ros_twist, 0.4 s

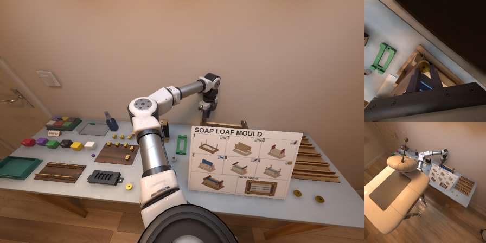R 831 -77 990, -1 -1 -100, 77 -63 0, 23. Base. Camera 252 7 1487, 73 7 -68, 10 -100 0

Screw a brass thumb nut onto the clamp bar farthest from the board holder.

twist: {linear: {x: -0.001, y: -0.001, z: -0.001}, angular: {x: -0.01, y: 0.00, z: -1.91}}
gripper: {position: 0.000}
cmd_vel: {linear: {x: 0.000, y: 0.000}, angular: {z: 0.000}}
